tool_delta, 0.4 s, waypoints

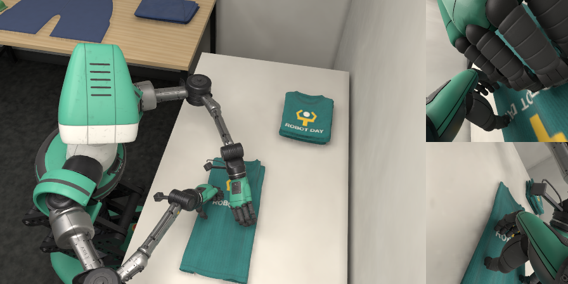R -15 1246 788, 30 95 -5, 31 -4 95, 57, tips 15 11 124, 21 83 125, 4 83 126, -13 84 122, -28 85 109. L 115 1244 759, 46 87 -17, 22 7 97, 57, tips 15 -11 124, 21 -83 125, 4 -83 126, -13 -84 122, -27 -85 109. Base. Camera 1268, 0 75 66, 100 0 0

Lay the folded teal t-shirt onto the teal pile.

R502500506500500501499t500500500i500500500m500500500r500500500l500501501 L503500506500500500499t500500500i500500500m500500500r500500500 B500500500
